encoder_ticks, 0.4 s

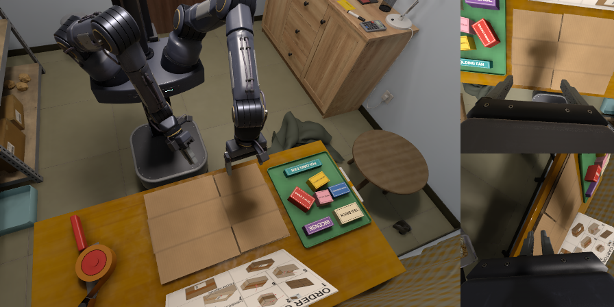R joints -37 72 -11 110 16 -39 64, 487 71 68, 65 31 -69, 50 50 71, 14. L joints -1 52 3 62 -28 61 15, 647 211 228, 15 3 -99, 2 -100 -3, 100. Torso joints 565. Base. Camera 973 -9 918, -47 23 -85, 34 94 7
1629,2871,1926,3301,2230,1600,2779,14,2034,2644,2085,2750,1725,2743,2224,100,565,0,0,2048

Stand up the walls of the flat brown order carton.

1710,3019,1942,3309,2232,1305,2894,14,1988,2788,2068,2669,1712,2675,2288,100,565,0,0,2048
